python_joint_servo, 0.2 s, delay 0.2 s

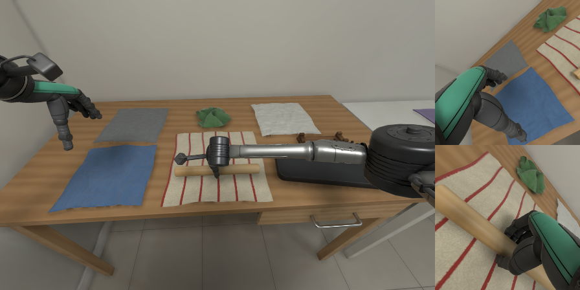R joints 80 22 -101 94 -143 70 -100, 508 5 889, 1 -9 -100, 99 10 0, 28, tips 16 22 124, 21 64 125, 4 65 126, -12 66 121, -28 61 109. L joints 35 80 -14 125 71 -81 37, 439 319 1129, -1 0 -100, -100 0 1, 96, tips 15 12 123, 21 -106 124, 4 -106 125, -12 -107 122, -28 -104 102. Torso joints 323. Base. Head 0 40. Camera 108 0 1385, 73 0 -68, 0 -100 0
right.servo_j([1.393, 0.380, -1.767, 1.646, -2.487, 1.221, -1.745])
right.gripper.move(0.028)
right.move_thumb(0.016, 0.022, 0.124)
right.move_index(0.021, 0.064, 0.125)
right.move_middle(0.004, 0.065, 0.126)
right.move_ring(-0.012, 0.066, 0.121)
right.move_little(-0.028, 0.061, 0.109)
left.servo_j([0.612, 1.393, -0.244, 2.178, 1.242, -1.415, 0.649])
left.gripper.move(0.096)
left.move_thumb(0.015, 0.012, 0.123)
left.move_index(0.021, -0.106, 0.124)
left.move_middle(0.004, -0.106, 0.125)
left.move_ring(-0.012, -0.107, 0.122)
left.move_little(-0.028, -0.104, 0.102)
torso.move(0.323)
base.move(0.000, 0.000, 0.000)
head.move(0.000, 0.701)

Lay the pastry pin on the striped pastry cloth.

right.servo_j([1.382, 0.376, -1.775, 1.635, -2.499, 1.211, -1.739])
right.gripper.move(0.013)
right.move_thumb(0.016, 0.045, 0.118)
right.move_index(0.020, 0.053, 0.122)
right.move_middle(0.004, 0.058, 0.123)
right.move_ring(-0.012, 0.065, 0.121)
right.move_little(-0.028, 0.060, 0.108)
left.servo_j([0.611, 1.395, -0.243, 2.179, 1.243, -1.414, 0.649])
